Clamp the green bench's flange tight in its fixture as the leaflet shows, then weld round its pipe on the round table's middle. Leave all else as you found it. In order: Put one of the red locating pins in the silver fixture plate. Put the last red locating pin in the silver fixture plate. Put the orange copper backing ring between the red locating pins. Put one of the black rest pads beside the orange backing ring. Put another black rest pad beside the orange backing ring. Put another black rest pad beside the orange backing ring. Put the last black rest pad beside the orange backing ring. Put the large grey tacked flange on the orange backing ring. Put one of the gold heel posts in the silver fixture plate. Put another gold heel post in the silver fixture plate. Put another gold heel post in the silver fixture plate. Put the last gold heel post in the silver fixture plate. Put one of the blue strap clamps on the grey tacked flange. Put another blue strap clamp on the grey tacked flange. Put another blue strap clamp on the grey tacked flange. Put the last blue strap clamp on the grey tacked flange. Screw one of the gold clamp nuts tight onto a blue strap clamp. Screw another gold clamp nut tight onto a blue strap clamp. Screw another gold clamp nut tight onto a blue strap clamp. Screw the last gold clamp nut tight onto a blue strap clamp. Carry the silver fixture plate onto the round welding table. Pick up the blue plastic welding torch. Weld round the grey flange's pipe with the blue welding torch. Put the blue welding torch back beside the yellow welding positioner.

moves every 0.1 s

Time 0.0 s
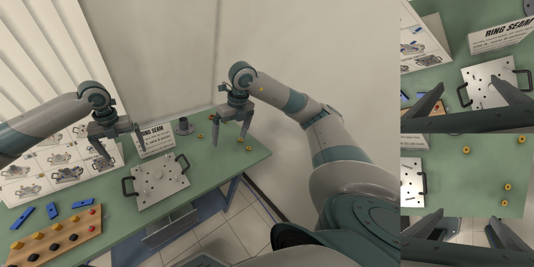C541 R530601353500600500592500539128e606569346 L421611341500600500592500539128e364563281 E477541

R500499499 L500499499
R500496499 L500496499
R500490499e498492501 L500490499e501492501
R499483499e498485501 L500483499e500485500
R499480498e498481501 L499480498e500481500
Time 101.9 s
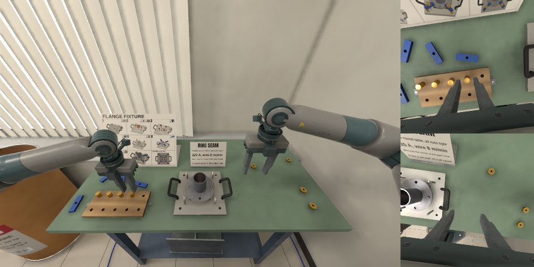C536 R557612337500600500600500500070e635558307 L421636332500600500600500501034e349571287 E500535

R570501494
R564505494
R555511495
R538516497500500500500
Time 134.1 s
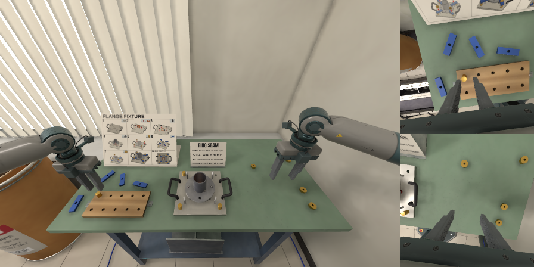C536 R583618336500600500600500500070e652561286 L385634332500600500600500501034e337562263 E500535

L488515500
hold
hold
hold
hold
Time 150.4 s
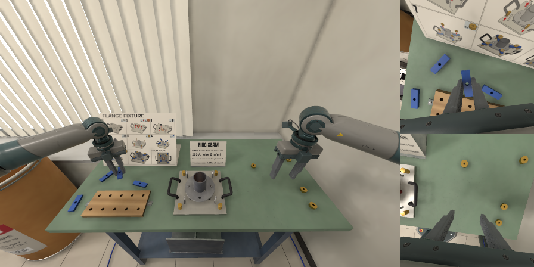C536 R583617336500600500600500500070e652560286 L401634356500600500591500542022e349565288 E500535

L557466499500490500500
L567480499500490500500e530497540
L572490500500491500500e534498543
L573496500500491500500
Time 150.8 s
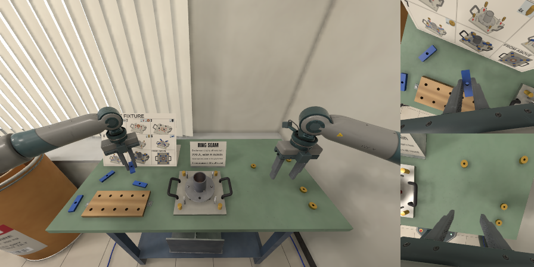C536 R583617336500600500600500500070e651561286 L419626356500600500586500552022e356563299 E500535

L573499499500492500500
L573498499500492499500
L573498499500492499500
L573499499500491499500
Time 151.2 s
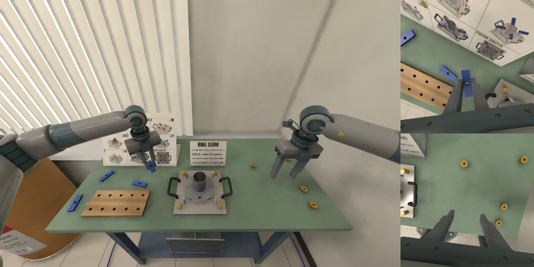C536 R583616336500600500600500500070e651560286 L443625356500600500580500559022e370563312 E500535

L573499500500491500500
L573499500500492500500e556502536
L572499500501492499500e558501533
L566504499501493499500e555501528
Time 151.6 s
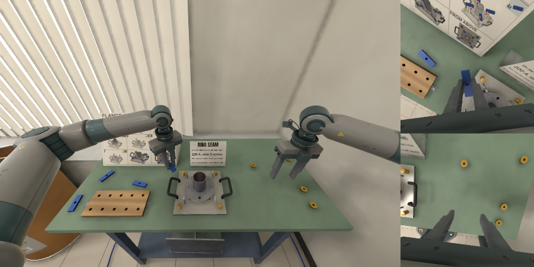C536 R583617336500600500600500500070e651560285 L466626356499600500574501567022e388564324 E500535

L556510499501493499500e549506522
L539515499e535511514
L522518499
L509514499
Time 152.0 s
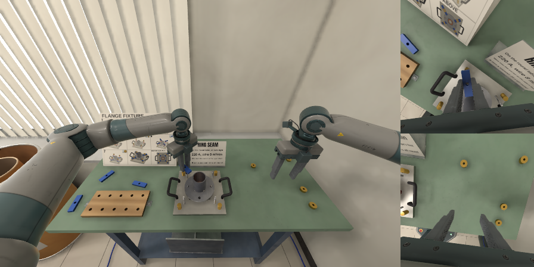C536 R583617336500600500600500500070e651560285 L481630356499600500570500571022e400567330 E500535

hold
L500502499
hold
hold
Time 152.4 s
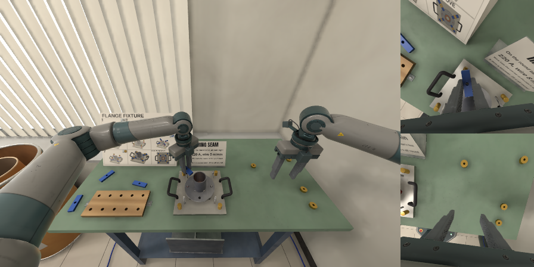C536 R583617336500600500600500500070e651560285 L482632356500600500570500571022e401568330 E500535

hold
hold
L497499499
hold
hold
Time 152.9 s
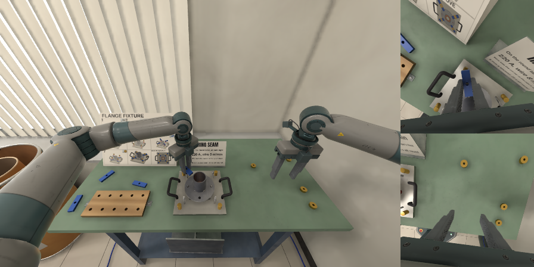C536 R583617336500600500600500500070e651560285 L481632356500600500570500571022e400568330 E500535

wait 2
L499500499
L499502499
L499504498
L499505498
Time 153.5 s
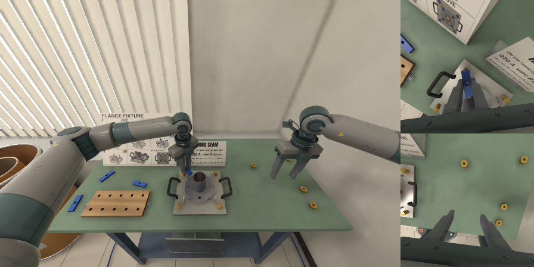C536 R583617336500600500600500500070e651560285 L481633356500600500570500571022e400569330 E500535

L499506499
L499506499
L499506499
L499506499
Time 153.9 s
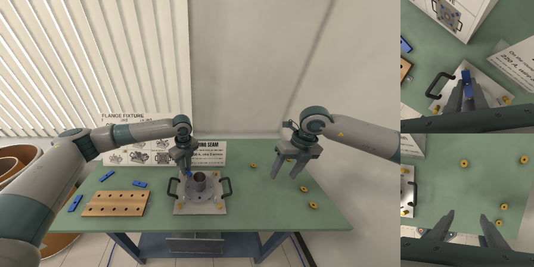C536 R583617336500600500600500500070e651560285 L481635356500600500570500571022e400570330 E500535

L499506499
L499506499
L499506499
L499506499
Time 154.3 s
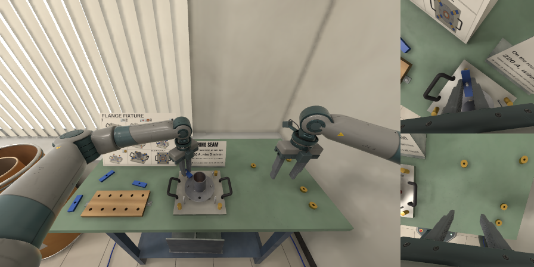C536 R583617336500600500600500500070e651560285 L481638356500600500570500571022e400572330 E500535

L499506499
L499506499
L499506499
L499506499
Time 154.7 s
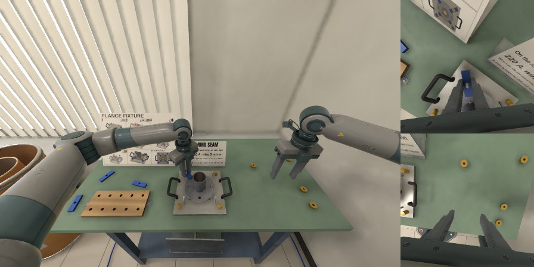C536 R583617336500600500600500500070e651560285 L481640356500600500570500571022e400573329 E500535

hold
L499502499
hold
hold
L499499499
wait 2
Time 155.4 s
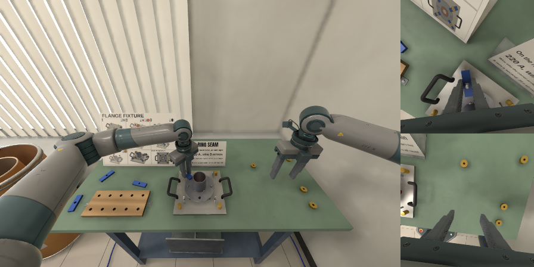C536 R583617336500600500600500500070e651560286 L481640356500600500570500571022e400573329 E500535

hold
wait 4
L499499499500500500514
L499499499500500500507
hold
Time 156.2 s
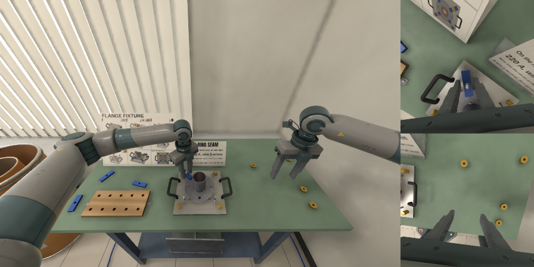C536 R583617336500600500600500500070e651560286 L481640356500600500570500571034e400573329 E500535

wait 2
L499500499
L499499499
L499492499
L498481499500499500500
